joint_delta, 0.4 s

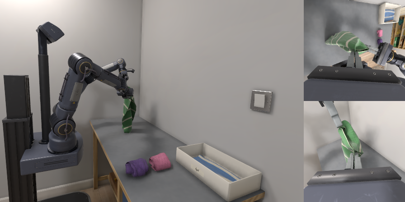R joints -11 15 11 104 46 24 -79, 510 24 1067, 50 74 -44, 83 -55 0, 2. L joints 15 37 60 51 -24 99 18, 525 125 1133, 3 -50 -87, -22 -85 48, 2. Torso joints 410. Base. Camera 65 -1225 1231, 46 88 -14, 89 -46 4

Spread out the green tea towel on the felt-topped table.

R416493408385286672708498 L560503518558551443506498
